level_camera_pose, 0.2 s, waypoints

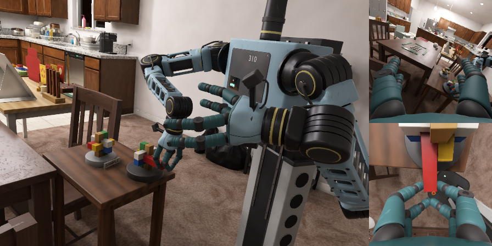R -18 422 837, -10 99 9, 61 -1 79, 17, tips 18 -17 131, 19 16 131, -19 5 127, -19 -6 127. L 25 126 470, -88 7 47, 42 -36 84, 112, tips 19 66 131, 19 -66 131, -19 -66 131, -19 66 131. Base. Camera 1251, 3 30 95, 99 -11 0
R496606459490599509561499579017t500500500i500500500m500500500r500500500 L506531367412507547542464584112t500500500i500500500m500500500r500500500 B500500500

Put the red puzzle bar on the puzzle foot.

R493606461489599508561500579002t501522490i501464477m500478485r500522486 L506531368412507547542464584112
